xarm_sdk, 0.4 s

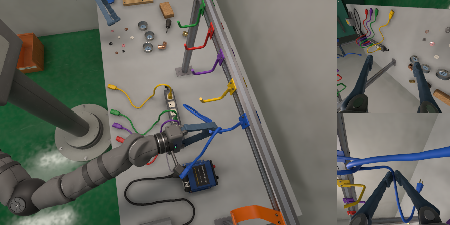R 857 -305 329, 96 24 -14, -4 -36 -93, 6. L 489 265 232, 44 -55 -71, 1 79 -61, 124. Camera 685 -451 910, 5 34 -94, 100 -6 3
right.set_servo_cartesian([857.1, -304.9, 329.4, -98.6, -19.8, -72.7])
right.set_gripper_position(42)
left.set_servo_cartesian([488.8, 264.8, 232.5, -139.0, 20.6, -163.5])
left.set_gripper_position(850)

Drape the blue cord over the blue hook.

right.set_servo_cartesian([857.3, -304.8, 329.0, -98.7, -19.7, -72.7])
right.set_gripper_position(0)
left.set_servo_cartesian([489.1, 264.9, 232.5, -139.0, 20.6, -163.5])
